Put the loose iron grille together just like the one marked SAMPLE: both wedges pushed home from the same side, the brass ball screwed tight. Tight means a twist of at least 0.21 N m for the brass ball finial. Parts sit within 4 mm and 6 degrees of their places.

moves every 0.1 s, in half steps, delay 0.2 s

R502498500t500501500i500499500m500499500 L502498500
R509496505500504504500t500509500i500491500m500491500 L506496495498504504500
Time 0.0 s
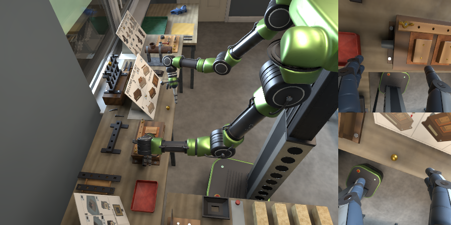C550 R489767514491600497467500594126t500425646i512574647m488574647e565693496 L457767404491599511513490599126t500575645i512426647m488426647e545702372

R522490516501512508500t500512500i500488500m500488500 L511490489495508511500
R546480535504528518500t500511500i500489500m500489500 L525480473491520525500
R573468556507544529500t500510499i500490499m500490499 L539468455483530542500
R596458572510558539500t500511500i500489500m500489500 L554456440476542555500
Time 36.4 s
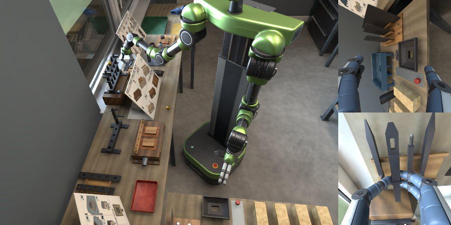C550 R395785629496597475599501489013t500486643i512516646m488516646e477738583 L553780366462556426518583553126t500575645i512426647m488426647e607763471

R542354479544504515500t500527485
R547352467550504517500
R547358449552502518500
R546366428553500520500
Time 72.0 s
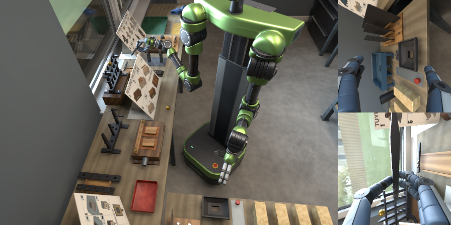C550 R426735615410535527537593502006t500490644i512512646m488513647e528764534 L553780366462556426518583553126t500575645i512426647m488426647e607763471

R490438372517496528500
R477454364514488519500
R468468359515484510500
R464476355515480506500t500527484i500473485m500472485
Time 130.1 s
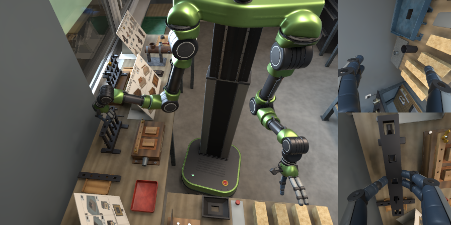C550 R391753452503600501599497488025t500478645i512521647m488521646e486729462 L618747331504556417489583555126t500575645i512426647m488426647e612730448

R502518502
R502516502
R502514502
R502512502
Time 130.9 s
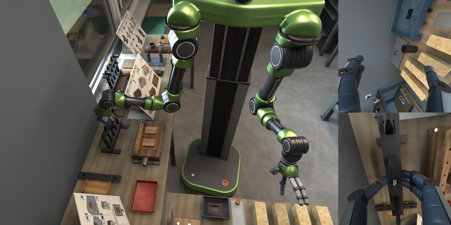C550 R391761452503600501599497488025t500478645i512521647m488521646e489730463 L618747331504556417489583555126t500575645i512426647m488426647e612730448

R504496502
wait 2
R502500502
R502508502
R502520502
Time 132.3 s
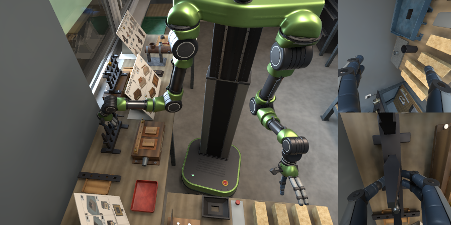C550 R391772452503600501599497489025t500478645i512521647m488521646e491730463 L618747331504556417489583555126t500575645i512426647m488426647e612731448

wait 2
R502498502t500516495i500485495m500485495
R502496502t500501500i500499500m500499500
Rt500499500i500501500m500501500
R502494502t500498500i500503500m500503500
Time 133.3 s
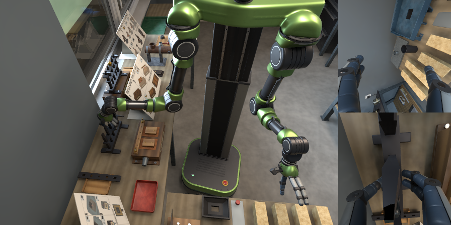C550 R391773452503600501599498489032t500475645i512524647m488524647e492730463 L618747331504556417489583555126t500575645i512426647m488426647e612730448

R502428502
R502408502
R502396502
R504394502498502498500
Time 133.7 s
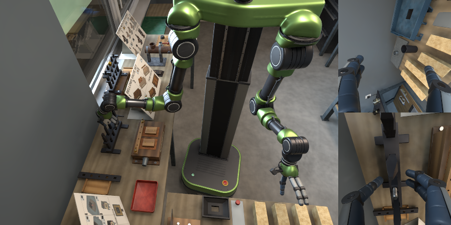C550 R391765452502600501599498489049t500466645i512532647m488532647e490730463 L618747331504556417489583555126t500575645i512426647m488426647e612730448

R506398499494506499500
R514408496488516499500
R525430489476532503500
R538452482462550502500
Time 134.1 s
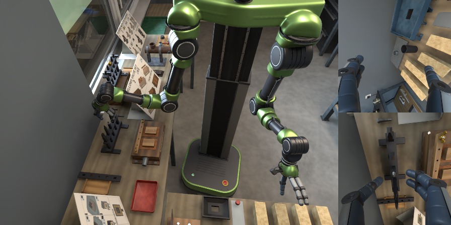C550 R392747452502600499599498488049t500466645i512533647m488532647e485729462 L618747331504556417489583555126t500575645i512426647m488426647e612730449

R550474474452566503500
R555488470446574502500
R557500466444578500500
R554508464441580498500
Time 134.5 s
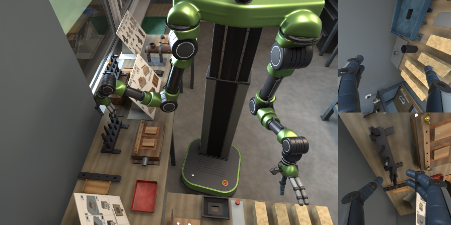C550 R397738448498598479593494463049t500466645i512533647m488532647e486729463 L618747331504556417489583555126t500575645i512426647m488426647e612730449

R548518464443582496500
R544526463445584494500
R540532463447584492500
R536538462447584490500
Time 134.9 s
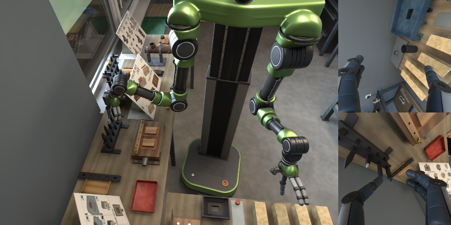C550 R406738441481586452565474428049t500466645i512533647m488532647e501731465 L618747331504556417489583555126t500575645i512426647m488426647e612730448

R530544462446582488500
R524546461446582484500
R518548460447582480500
R514550458447582476500
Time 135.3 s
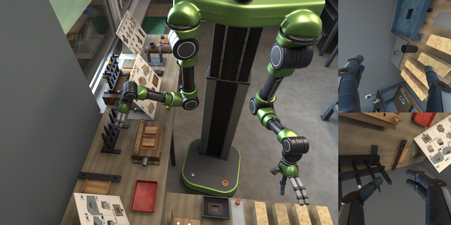C550 R412745434458570442522446419049t500466645i512533647m488532647e517731468 L618747331504556417489583555126t500575645i512426647m488426647e612730448

R510550459447580474500
R503548457447578472500
R497546456448578467500
R491544453448578465500
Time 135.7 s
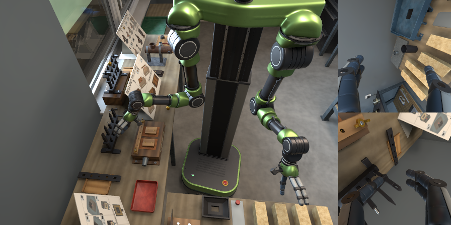C550 R414753426438559448476423441049t500466645i512533647m488532647e523730471 L618747331504556417489583555126t500575645i512426647m488426647e612730448

R486542447448578464500
R480540444450578463500
R474538443453578461500
R467536439455578459500
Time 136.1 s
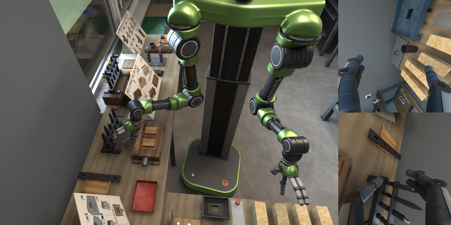C550 R413761418428558462442419487049t500466645i512533647m488532647e520731471 L618747331504556417489583555126t500575645i512426647m488426647e612730448

R461534438459578456500
R457532438461578454500
R449530441467580453500
R446528444468580451500
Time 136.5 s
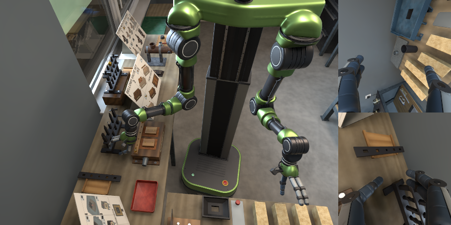C550 R407769407429568480431439539049t500466645i512533647m488532647e509732467 L618747331504556417489583555126t500575645i512426647m488426647e612730448

R440526444472580449500
R438524448474578447500
R436522451478574448500
R439522456481570452500
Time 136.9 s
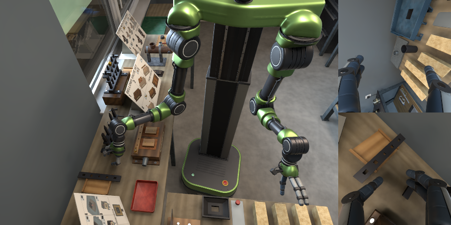C550 R398775397447585497447469579049t500466645i512533647m488532647e492730457 L618747331504556417489583555126t500575645i512426647m488426647e612730448

R445520462485562457500
R452518465488556461500
R457516471488550465500
R461514474491544469500
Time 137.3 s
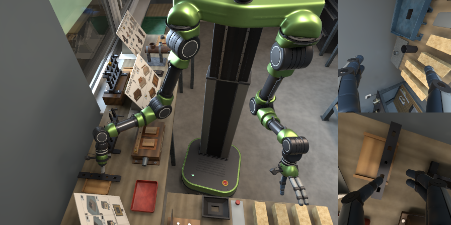C550 R387780388476597504481491598049t500466645i512533647m488532647e473723446 L618747331504556417489583555126t500575645i512426647m488426647e612730449

R472512481491534477500
R483506488494522485500
R491502495
R498498498498504498500
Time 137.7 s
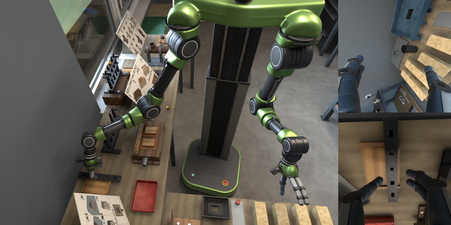C550 R381783383497600502508498600049t500466645i512533647m488532647e459714440 L618747331504556417489583555126t500575645i512426647m488426647e612730449

hold
hold
hold
R502508500
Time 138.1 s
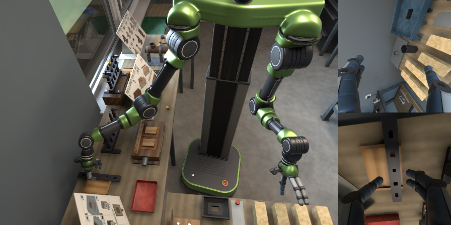C550 R379783382500600501513499599049t500466645i512533647m488532647e457712439 L618747331504556417489583555126t500575645i512426647m488426647e612730449

R502520500
R502536500
R502550500500502500500
R502554500
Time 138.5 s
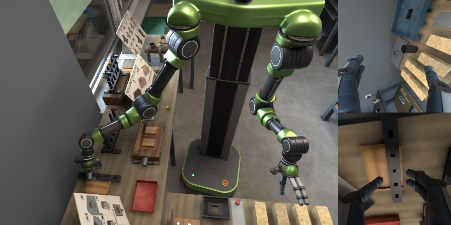C550 R379785382500600501513499599049t500466645i512533647m488532647e457712439 L618747331504556417489583555126t500575645i512426647m488426647e612730449

R500548500
R500534502500500502500
R502520502
hold
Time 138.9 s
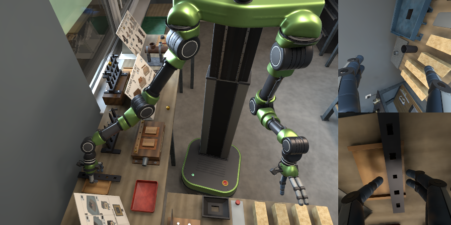C550 R379794382500600501513499599049t500466645i512533647m488532647e453709437 L618747331504556417489583555126t500575645i512426647m488426647e612730449

hold
R502498502
hold
hold
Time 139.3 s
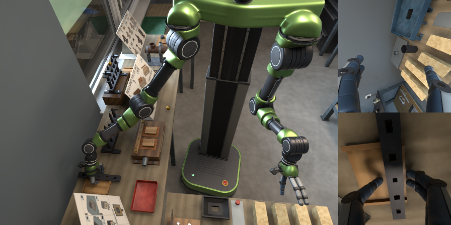C550 R379797382500600501513499599049t500466645i512533647m488532647e452708436 L618747331504556417489583555126t500575645i512426647m488426647e612730449

R502498502t500504500i500495500m500496500
Rt500505500i500494500m500495500
R504498502t500505500m500495500
Rt500505500i500494500m500495500
Rt500505500i500494500m500495500
Rt500505500i500494500m500495500
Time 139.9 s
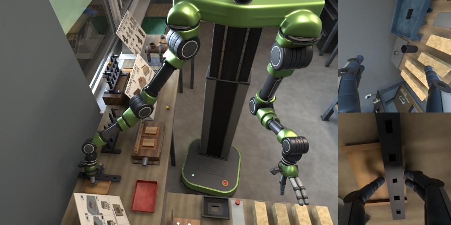C550 R379797382500600501513499599041t500470646i512528647m488529647e452707436 L618747331504556417489583555126t500575645i512426647m488426647e612730449

R502496502t500505500i500499500m500495500
R502490502t500506498i500494498m500495498
R502482502t500519493i500484494m500485495
R502470500t500530486i500474490m500476491
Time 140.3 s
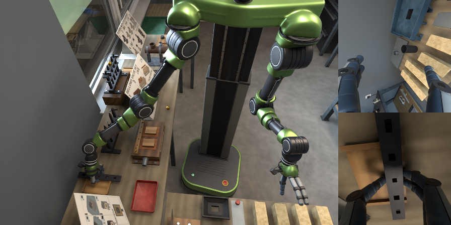C550 R379797382500600501513499599033t500474646i512525647m488525647e452708437 L618747331504556417489583555126t500575645i512426647m488426647e612730449

R502452500t500533483i500472488m500474489
R502434502500498502500i500471488m500473489
R515420510503488510500
R528412521506476519500t500531485
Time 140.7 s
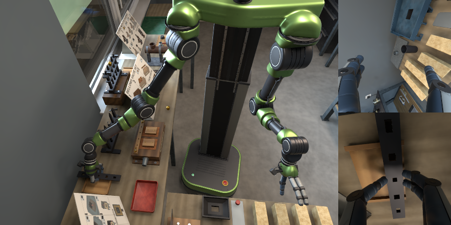C550 R379794382500600501513499599030t500477644i512523647m488524646e454710438 L618747331504556417489583555126t500575645i512426647m488426647e612730449

R551408539512458533500
R568406551515444545500
R581406559518432552500
R585406563522426556500
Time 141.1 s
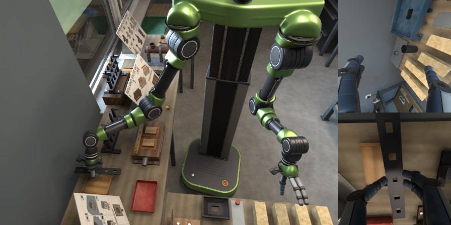C550 R383780385489599503501497600029t500477644i512524647m488524646e465718443 L618747331504556417489583555126t500575645i512426647m488426647e612730449

R583414561524424558500
R577424560528422557500
R568434555532422553500
R560438548536422550500
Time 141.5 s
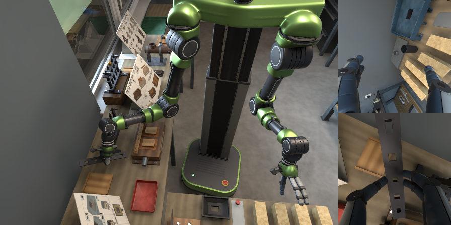C550 R396764396455589502463479590029t500477644i512523647m488524646e487729454 L618747331504556417489583555126t500575645i512426647m488426647e612730449

R551436541541422546500
R544432535547422543500
R533428529553424538500
R519430522556424534500
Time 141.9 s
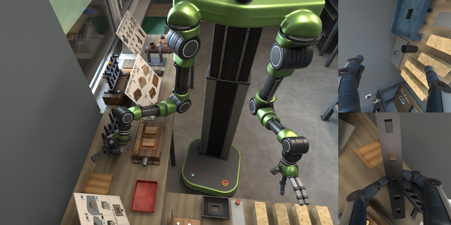C550 R406753404430571491438447558029t500477644i512523647m488524646e503731463 L618747331504556417489583555126t500575645i512426647m488426647e612730449

R487444513557426528500
R457466509557428522500
R430492506550434515500
R420510507541444508500
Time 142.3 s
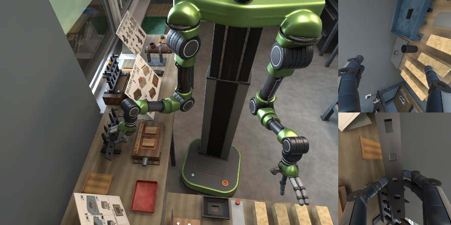C550 R410741408423560477437422506029t500477644i512523647m488524646e506732465 L618747331504556417489583555126t500575645i512426647m488426647e612730449

R432514505530460503500
R454510505520474500500
R478502502510486501500
R494498503
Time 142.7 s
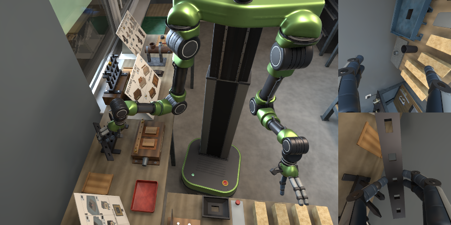C550 R397742408430563466448422464029t500477644i512523647m488524646e495730459 L618747331504556417489583555126t500575645i512426647m488426647e612730449

hold
hold
hold
hold
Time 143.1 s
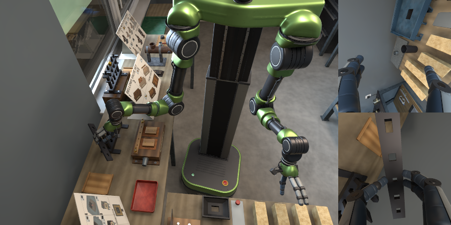C550 R394743409432564465451424458029t500477644i512523647m488524646e492730458 L618747331504556417489583555126t500575645i512426647m488426647e612730449

R502486502e498490498 L502490502e500490498
R502470502e498474498 L504474502e500474498
R504452502e498458498 L504456502e500458498
R504442504e498450498 L504446502e500450498
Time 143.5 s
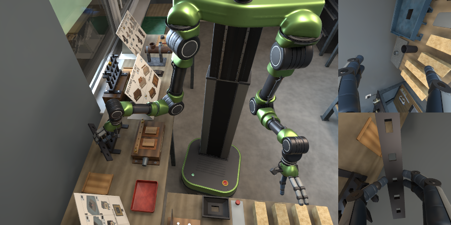C550 R393742408432564465450424458029t500477644i512523647m488524646e492730458 L618746331504556417489583555126t500575645i512426647m488426647e612730449

R504440504e498448498 L502444502e500448498
R502450502e500450500 L502454502e500450500
R502466502500500500500e500464500 L502470502e500464502
L502488502
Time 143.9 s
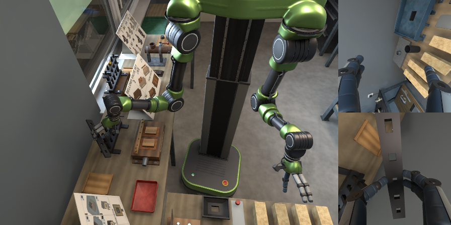C550 R394733409432564465450424458029t500477644i512523647m488524646e492722457 L618737331504556417489583555126t500575645i512426647m488426647e612722448

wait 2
R504494502
hold
Rm500472488
R507496507502494502500
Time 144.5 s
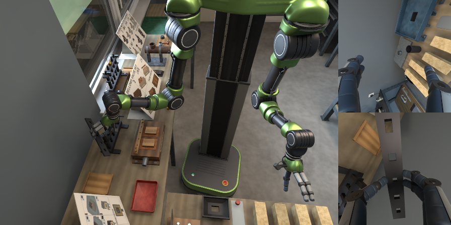C550 R394730408432564465450424458029t500477644i512523647m488524646e492717458 L618735331504556417489583555126t500575645i512426647m488426647e612718449

R509498513508484503500
R515504527519464508500
R520506540530444513500
R528508551538428516500
R532510557544418515500
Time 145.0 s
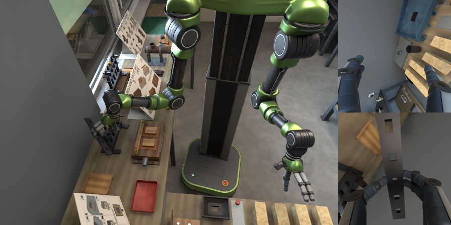C550 R395731410434565462456426450029t500477644i512523647m488523646e493718459 L618735331504556417489583555126t500575645i512426647m488426647e612718449

R533510559548414515500
R531510559550412515500
R528510557552412514500
R528512557552414512500
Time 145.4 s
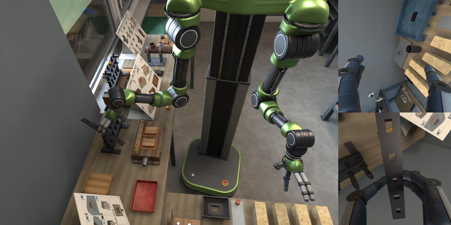C550 R399733419449570450494440420029t500477644i512523647m488523646e500719463 L618735331504556417489583555126t500575645i512426647m488426647e612718449

R527512559551414508500
R527512559551414504500
R523514560552412500500
R522516558552412498500
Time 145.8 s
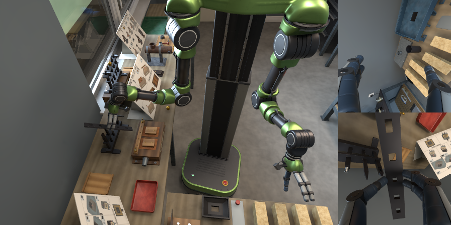C550 R404736429470583452543467416029t500477644i512523647m488523646e504719465 L618735331504556417489583555126t500575645i512426647m488426647e612718449

R520516556552414498500
R518516554550418499500
R516516551546426497500t500530486
R511514543540436498500
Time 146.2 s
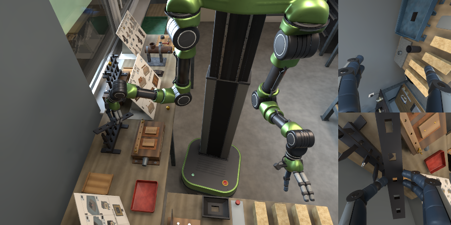C550 R408740439492595471582490444029t500477644i512523647m488524646e504719465 L618735331504556417489583555126t500575645i512426647m488426647e612718448

R508508533530452499500
R505504524520468500500
R504500514510484501500
R503498506504492500500
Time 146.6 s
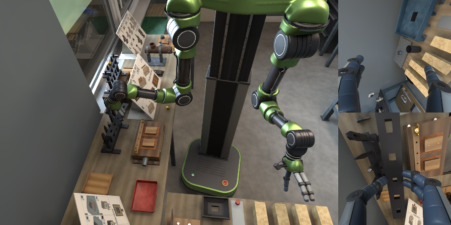C550 R410743447501600495598498480029t500477644i512523647m488524646e505719465 L618735331504556417489583555126t500575645i512426647m488426647e612718448

hold
R502496502
hold
hold
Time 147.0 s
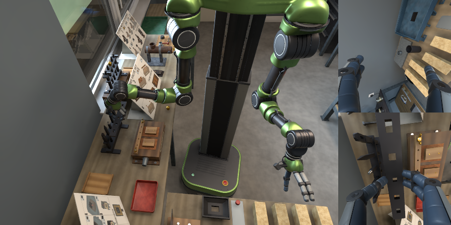C550 R410744449501600500599499488029t500477644i512523647m488524646e506719466 L618735331504556417489583555126t500575645i512426647m488426647e612718448

hold
R494494503
R484494504
R466492506500502500500
R451492507502502498500
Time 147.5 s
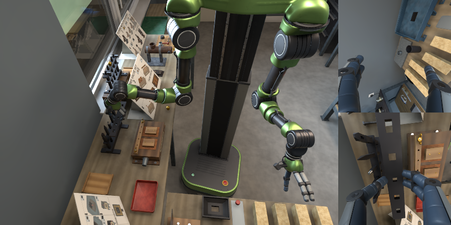C550 R410744449501600499599499488029t500477644i512523647m488524646e506719465 L618735331504556417489583555126t500575645i512426647m488426647e612718448

R435492511
R431494510
R437498511500502500500
R449502510500502500500
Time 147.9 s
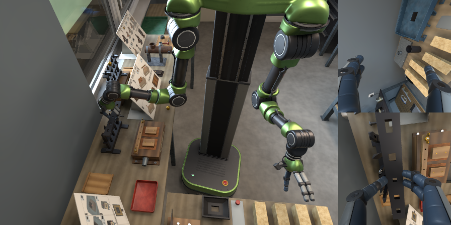C550 R400744450502600500599498487029t500477644i512523647m488524646e497718464 L618735331504556417489583555126t500575645i512426647m488426647e612718448

R469508507
R486514504500500500500
R498518500
R500522500
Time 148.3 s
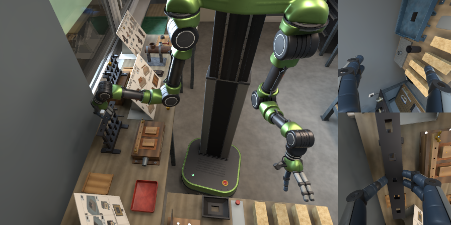C550 R391746451503600500599497486029t500477644i512523647m488523646e488717463 L618735331504556417489583555126t500575645i512426647m488426647e612718449

R502522500
R502524502
R502520502
R504518502
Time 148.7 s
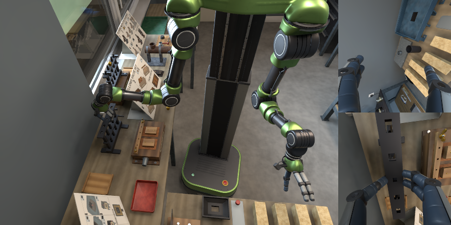C550 R391750451503600500599497486029t500477644i512523647m488524646e489717463 L618735331504556417489583555126t500575645i512426647m488426647e612718449

R504516502
R504514502
R502514502
R502512502
